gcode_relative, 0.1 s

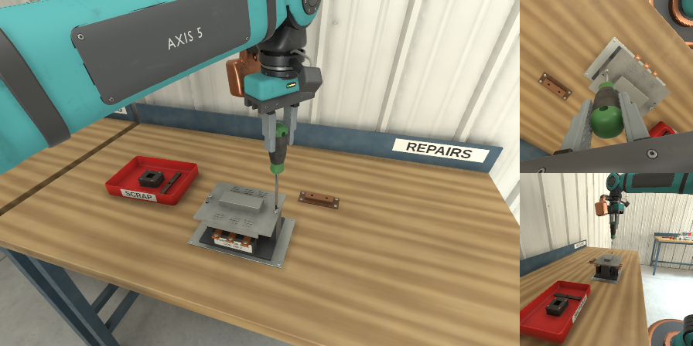R 561 -174 273, 0 0 -100, -82 57 0, 31. Base. Camera 146 -290 515, 76 28 -59, 34 -94 -2

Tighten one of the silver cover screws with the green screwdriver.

G91 G1 X1.0 Y-0.3 Z0.2 A0.0 B0.0 C11.8 S0.0
